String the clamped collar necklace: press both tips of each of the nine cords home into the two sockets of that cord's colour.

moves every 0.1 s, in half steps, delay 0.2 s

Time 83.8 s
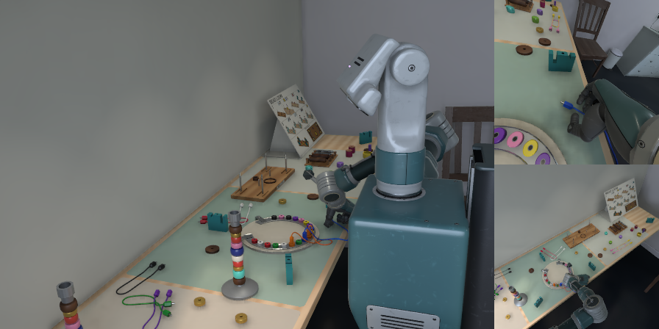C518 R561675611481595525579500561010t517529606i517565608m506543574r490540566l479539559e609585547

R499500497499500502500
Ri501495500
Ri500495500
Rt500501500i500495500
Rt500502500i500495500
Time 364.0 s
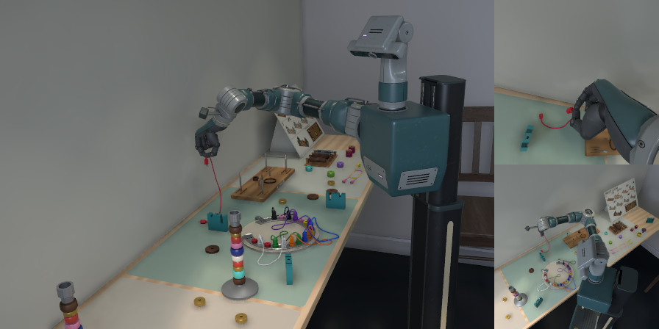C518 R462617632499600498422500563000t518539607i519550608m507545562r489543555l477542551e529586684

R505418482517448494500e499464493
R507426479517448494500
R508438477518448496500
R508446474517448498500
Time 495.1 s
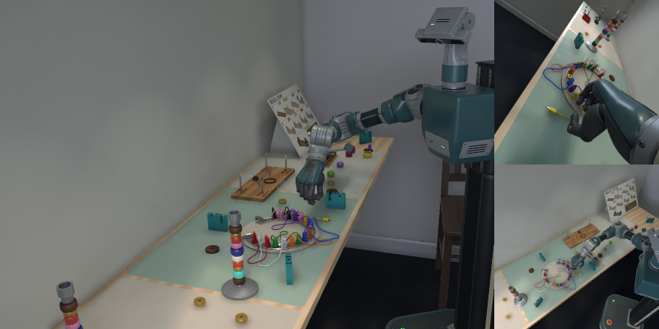C518 R547659621507600496447500415010t518529606i518564608m507543574r490540566l479539560e582624719

R511524509488496481500
R507522504493498487500
R504514500
R503504499
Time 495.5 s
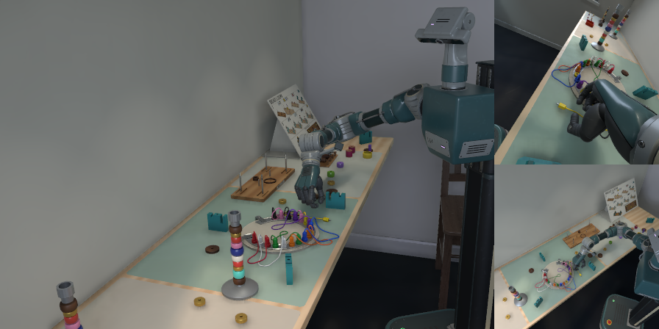C518 R550664623525596485450499413010t518529606i518564608m507543574r490540566l479539560e587625724

hold
R503500499
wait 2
R502502492500496500500
R502504488500494500500
R504508481500494500500
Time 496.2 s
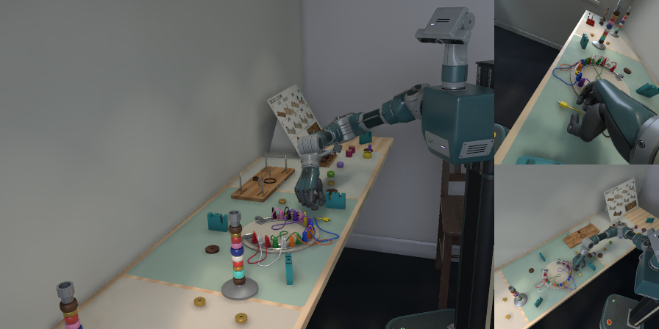C518 R550666624526595485450500413010t518529606i518564608m507543574r490540566l479539560e587626724

R502514480500494500500
R503520483500494500500
R502526488500496500500
R502530492
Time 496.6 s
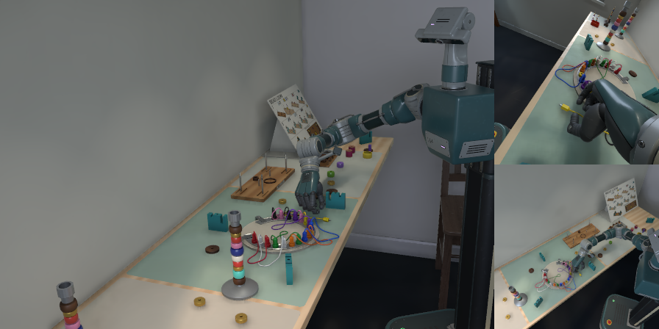C518 R550668620527595486454500411010t518529606i518564608m507543574r490540566l479539560e586628721

R502530497
R503524499500500500500
R503516499
R503508499
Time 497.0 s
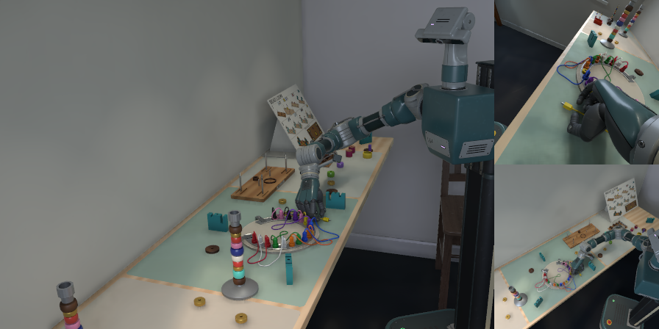C518 R550674619528595486456500410010t518529606i518564608m507543574r490540566l479539560e586630720

hold
R501504498
Rt499500501
Rt499502501i500498500
Rt499504501i500495500
hold
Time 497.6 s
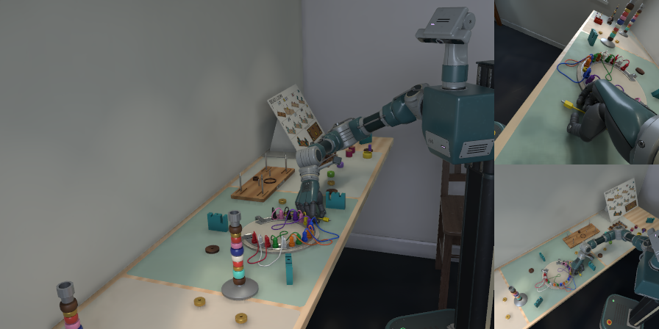C518 R550675619528595486456500410009t518529606i518564608m507543574r490540566l479539560e587631719

Rt499504500i500495500
Ri500495500
Ri500495500
Rt499502501i500495501
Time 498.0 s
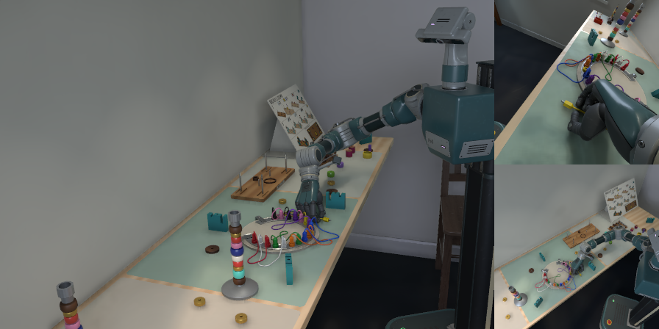C518 R550675619528595486456500410003t518533606i518559608m507543574r490540566l479539560e586631719

Rt500503501i501495500
Rt500504501
Ri501496499
Rt499503500i500496499
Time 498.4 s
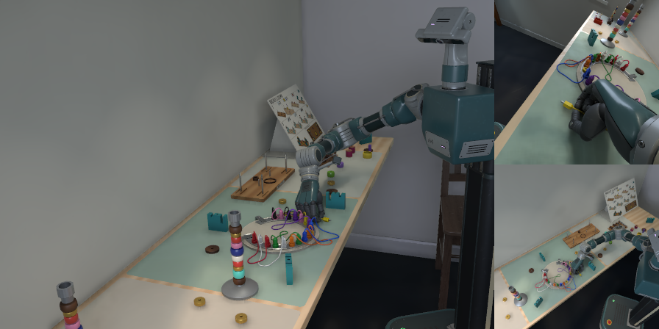C518 R550675619527595486456500410000t518535606i519553608m507543574r490540566l479539560e586631719

Rt499503500i500496499
Rt499504500
hold
R503502499t500505497i501494496r500500499l500500499
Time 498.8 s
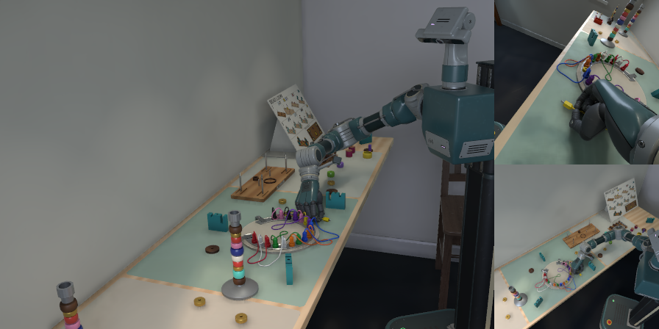C518 R550675619527595486456500410000t518537606i519551608m507543574r490540566l479539560e587631719

R503494499502500501500t502515491i504485489m500500497r500500497l501501498
R504482498502500504500t503523483i505479481l501500497
R506466494506502510500t503523484i505480482m500500497r500500497l501501497
R508458491507504516500t502519487i504483486m500500497r500500497
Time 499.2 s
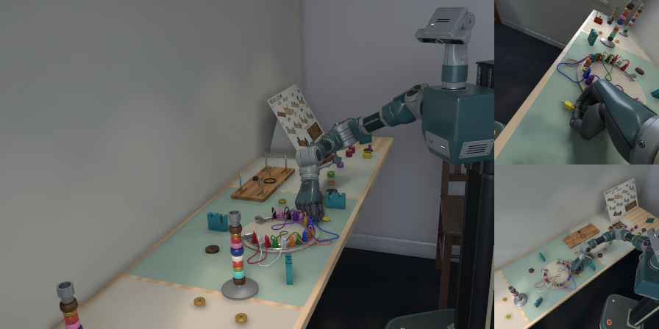C518 R550674619527595487456500410000t518539606i520549607m507543572r490540564l479539558e586631719

R513454482512508523500t501515491i503486490m500500497r500500497l500500498
R517454473518512529500t501512493i502489492m500500497r500500497l500500498
R524458461524518534500t501513492i503488491m500500497r500500497l500500498
R528466454527524538500t502516490i504485489m500500497l500501498
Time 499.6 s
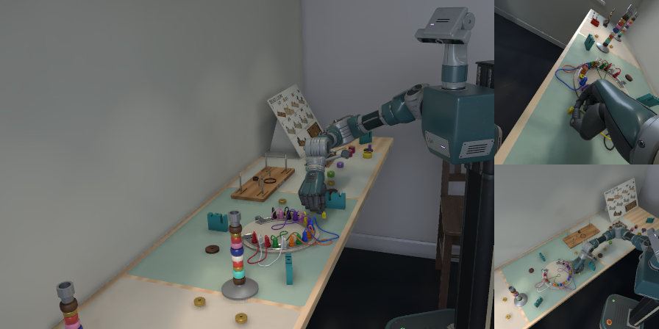C518 R551666617514599493452500412000t518539606i520549607m507543569r491540561l479540555e585628719

R526474446531526543500t502519488i504483486m500500497r500501497l500501498
R521478443534526545500t503521486i505481484m500500497l500501498
R514480439539526545500t503523484i505480482m500501498
R506484441542524544500t504525482i506478480r499501499l500501499
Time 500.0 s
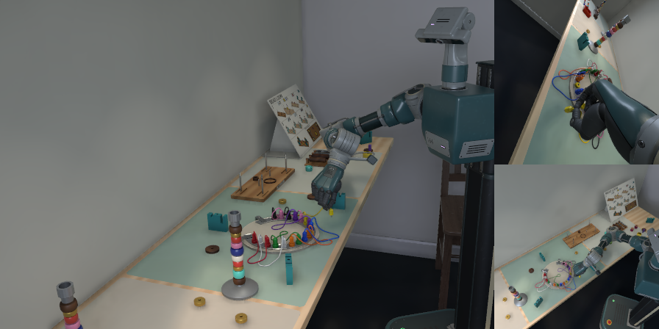C518 R555660609486598512438501421000t518539606i520549607m507543565r491541557l479541552e577627707

R492486445542520540500m500501499e468470358
R480490450540518534500r499502499
R466496458534514529500t503523483i505479481
R457502466527510522500t503519487i505482485m500501499r500501499l500501499
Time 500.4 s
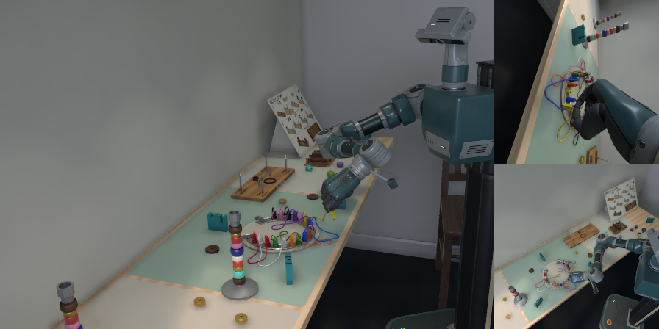C518 R554656598462583542426500432000t518540606i520549607m507545563r490542556l478542551e568625677

R451506477517506514500t502515490i504485489m500501498r500501498l500501498
R453508485509502508500t501513492i503487491r500501499l500500499
R461510492504500505500t502516490i504485488m499500500
R471508495t501513492i503488491
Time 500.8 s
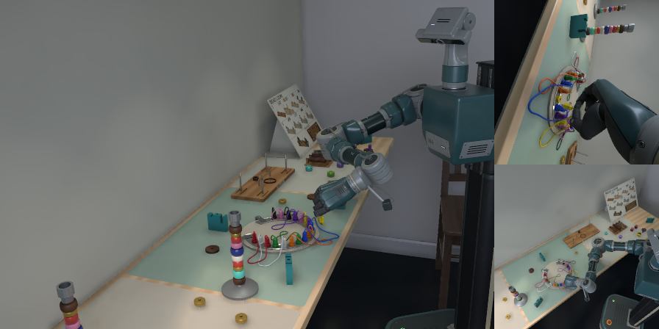C518 R544656593455568557422500438000t518539606i520549607m507546561r490543555l478543550e567620661

R486504497
R495502497m500500501r500500501l501500501
R500500500
hold
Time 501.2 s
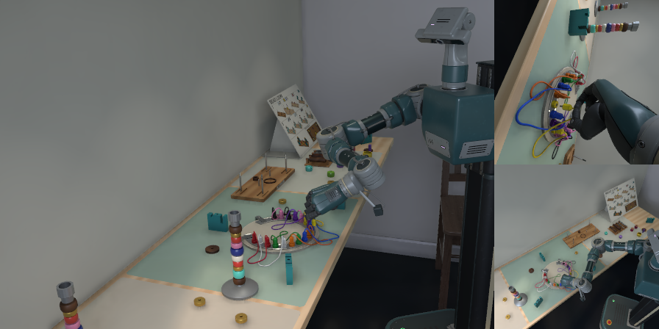C518 R539657592454567558422500438000t518539606i519549608m506546562r490543555l478542550e567619660

hold
hold
hold
hold
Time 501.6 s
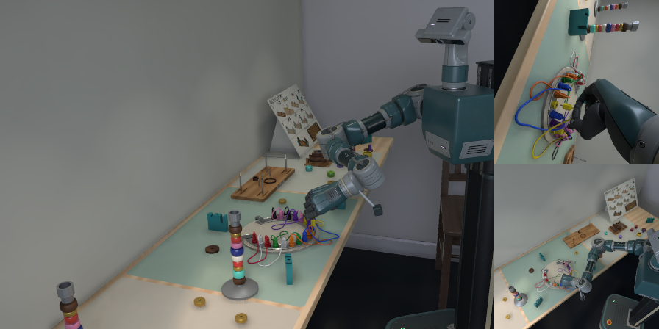C518 R538657592454567558422500438000t518539606i519549608m506545562r490543556l478542551e567619661

hold
hold
R499502502
R496504502
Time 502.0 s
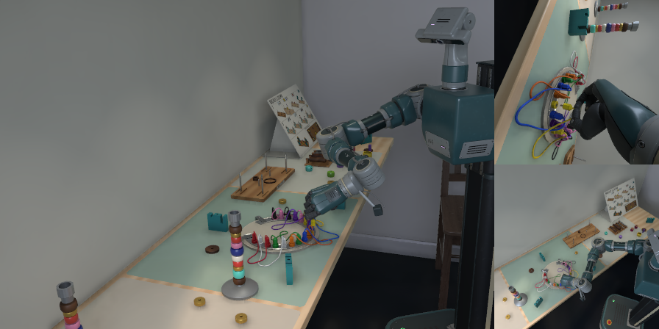C518 R538657592454567558422500438000t518539606i519549608m506545562r490543556l478542551e567620661

R495506504
R495508504
R498508503
R500508500
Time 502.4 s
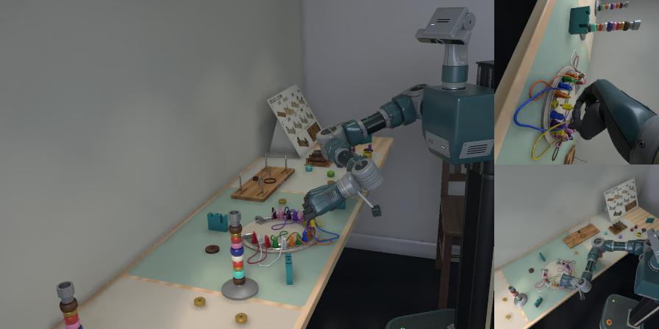C518 R537658592454567558422500438000t518539606i519549608m506545562r490543556l478542551e567620661

R501506498
R500506500
R500504500
R502504501e498496499
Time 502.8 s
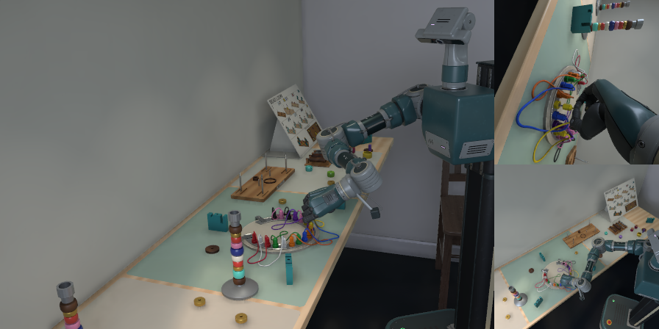C518 R537660593454567558422500438000t518539606i519549608m506545562r490543556l478542551e568621662

R503504499
R501506498
R502510501
R504514500t502515491i504486489
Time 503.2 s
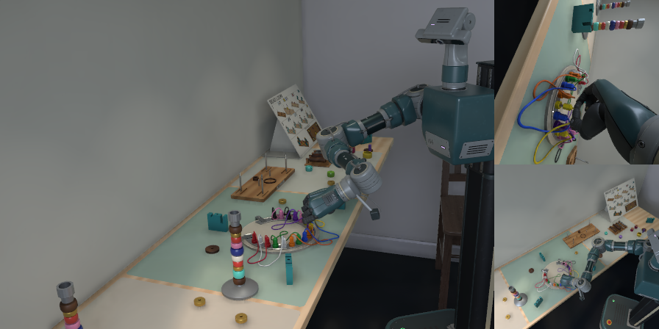C518 R537661593454567558422500438000t518539606i519549608m506545562r490543556l478542551e567620662

R503516502t502518489i504484487
R503516502t503520487i505482485
Rt503522485i505480483
R502512501t504524483i506478481
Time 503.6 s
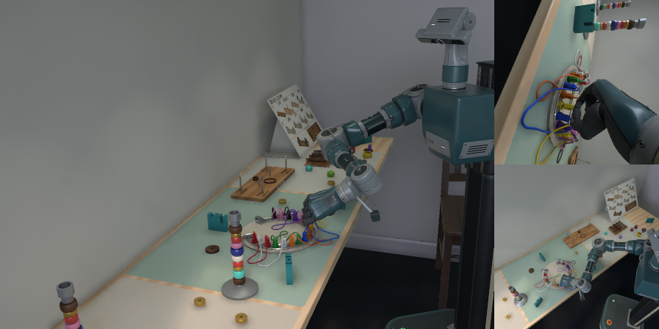C518 R537662593453567558422499438000t518540606i520549607m506545562r490543556l478542551e568621662

Rt504525482i506478480
hold
hold
R502518505
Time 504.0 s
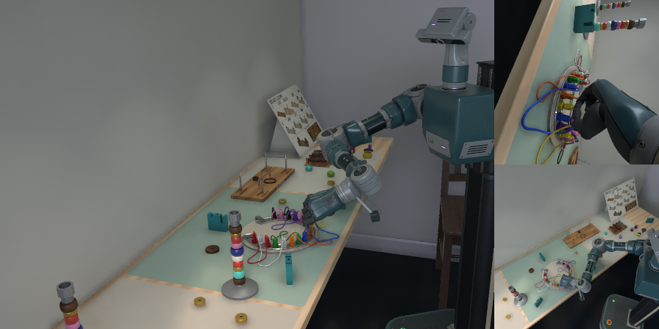C518 R537662593453567558422499438000t518540606i520549607m506545562r490543556l478542551e568621662

R502524508
R502528508
R504524505
R504524505
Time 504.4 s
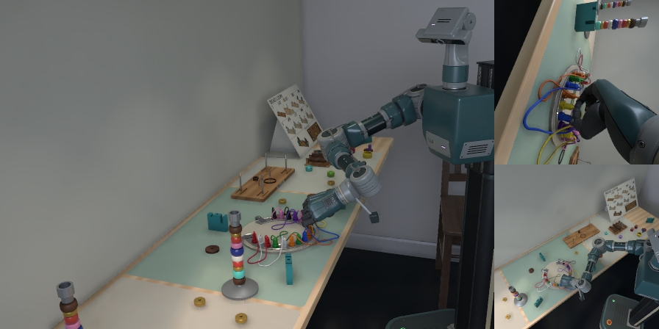C518 R536663594453567557422499438000t518540606i520549607m506545562r490543556l478542551e568622663

hold
R504514500
R505506498
R505498496
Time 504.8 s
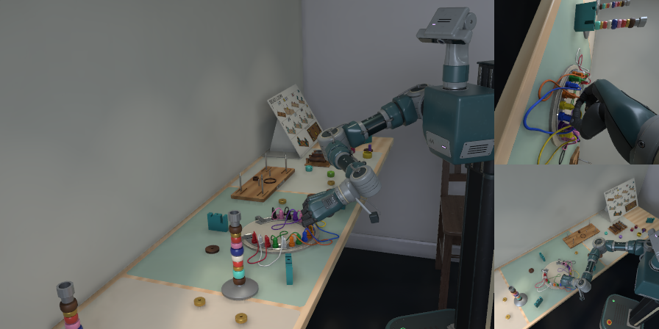C518 R536663594453567557422498438000t518540606i520549607m506545562r490543556l478542551e568622663

R506490494
hold
Rt504524481
R503496499t503521485i505480484
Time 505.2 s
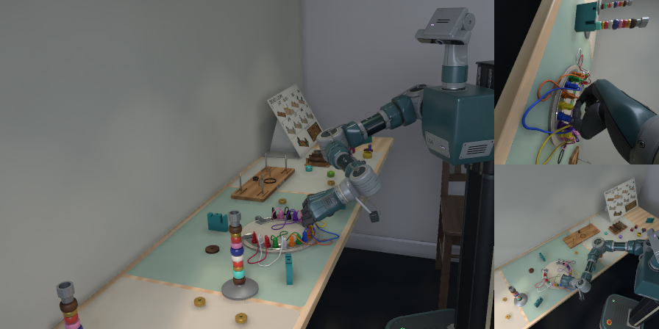C518 R537662593454567558422500438000t518540606i520549607m506545562r490543556l478542551e568622662

Rt502517488i504483487m500500499r500501498l500500499
Rt501515490i503485489
R503498499t500507495i501495494m500499501r500499501l501499501
R503500499t497491500i498513500m500498507r500497506l501498505
Rt498480501i496525500m500498511r500497508l501498508
R503500499t497477501i494526500l500499505
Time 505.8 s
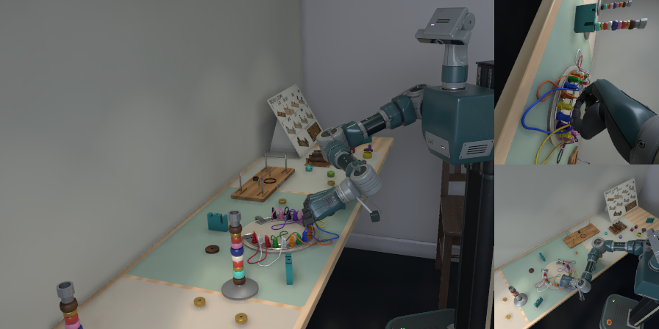C518 R537662593454567558422500438000t518540606i520550608m506545562r490544555l478542550e568621662

R501492498t498486500i496516500m500500506
R501480498t500494500r500500502l500500502
R500464500t501499500i500501500r500500502
R496450502r500500502e490470501
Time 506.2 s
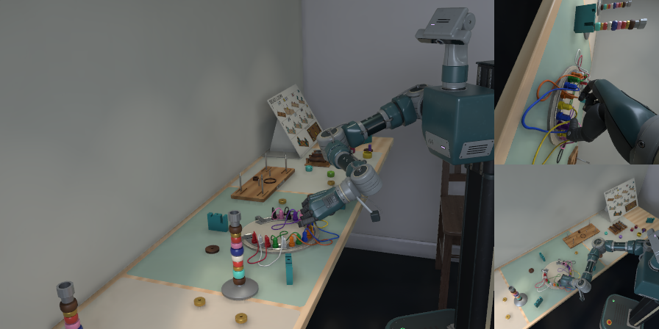C518 R537661593454567558422500438027t515518607i516577607m506543573r490541563l478540557e568621662

R493432505r500500502e487460507
R487418507l500499501e486456508
R487416507e488458505
R487424507e490460506
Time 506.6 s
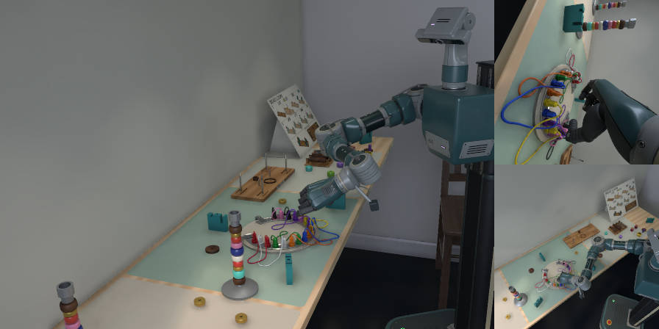C518 R536652593454567558422500438028t516517607i516577607m506543574r490541565l478540559e566616662

R490438506
R491454504
R495474502l501500500
R499490502
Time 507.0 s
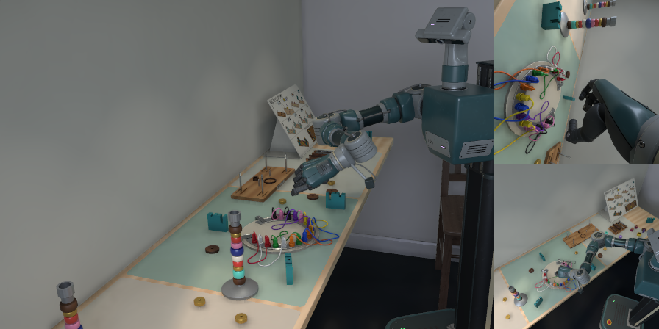C518 R533636595454567558422500438028t516517607i516577607m506543574r490541566l478539560e564608664

R502498501
hold
hold
hold
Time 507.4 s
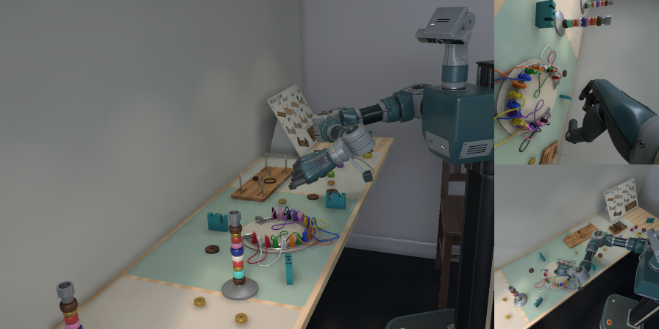C518 R532633595454567558422500438028t516517607i516577607m506543574r490541566l479539560e563606664

hold
hold
hold
hold
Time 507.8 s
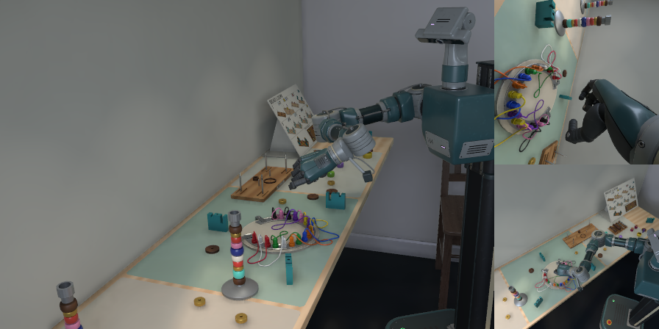C518 R532633595454567558422500438028t516517607i516577607m506543574r490541566l479539560e563606664

hold
hold
hold
hold
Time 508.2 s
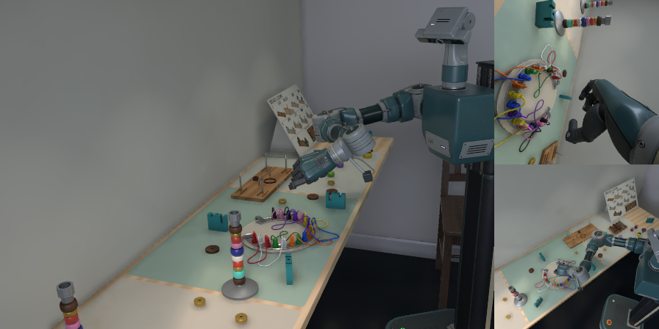C518 R532633595454567558422500438028t516517607i516577607m506543574r490541566l479539560e563606664

done
